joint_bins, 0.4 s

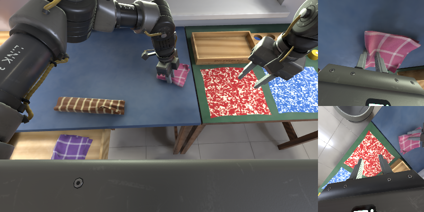R joints 120 52 -111 135 -70 12 25, 411 -280 972, 8 14 -99, 52 84 16, 44. L joints 92 -7 -119 67 -53 17 -125, 558 -53 795, -3 -19 -98, 92 -40 5, 24. Torso joints 680. Base. Head 0 62. Camera 114 0 1357, 47 0 -88, 0 -100 0

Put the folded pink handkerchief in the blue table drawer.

128 128 128 128 128 128 128 102 127 126 127 123 128 130 126 35 128 128 128 128 128 128
